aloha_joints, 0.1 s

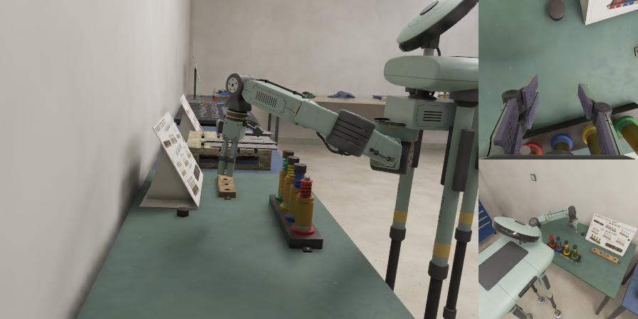R joints -54 105 74 102 -105 -96 -33, 725 -3 169, 11 -4 -99, -31 -95 1, 54. Torso joints 606. Base. Camera 806 1280 485, -9 -97 -22, -100 8 5
[-0.947, 1.834, 1.291, 1.777, -1.834, -1.681, -0.575, 0.45, 0.606, 0.000, 0.000, 0.000]

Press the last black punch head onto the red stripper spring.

[-0.839, 1.784, 1.350, 1.630, -1.746, -1.627, -0.358, 0.45, 0.606, 0.000, 0.000, 0.000]
